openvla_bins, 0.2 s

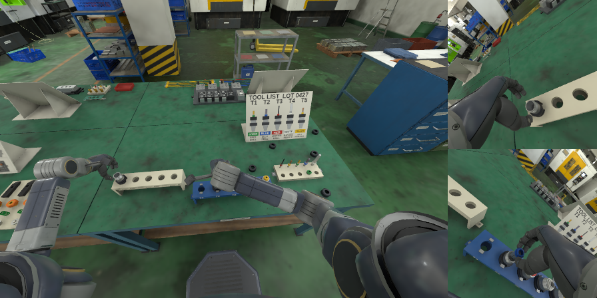R -31 123 635, 0 64 77, -18 -76 63, 16, tips 15 32 124, 24 64 125, 6 63 125, -10 43 56, -22 42 51. L -496 103 664, 0 64 77, 26 74 -62, 46, tips 14 -16 125, 24 -77 125, 6 -77 125, -10 -40 66, -21 -39 60. Base. Camera 741, 0 -64 -77

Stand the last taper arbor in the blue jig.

129 131 130 128 128 128 5 128 128 128 128 128 128 128 128 128 128 128 128 128 128 128 129 133 133 126 128 128 115 129 126 128 128 130 128 128 128 128 128 128 128 128 128 128 128 128 128
